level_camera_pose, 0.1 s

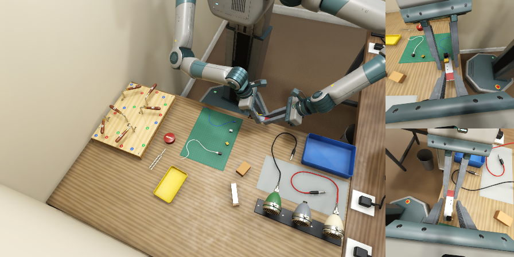R 236 963 640, 45 88 -14, -29 0 -96, 42. L 271 974 631, -65 73 20, 30 0 95, 23. Camera 1056, -6 85 52, 100 8 0
R559741410545588486471500404042 L568744408435573520530500595023

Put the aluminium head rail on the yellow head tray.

R558738411545588486471500404042 L568743408435573520530500595000
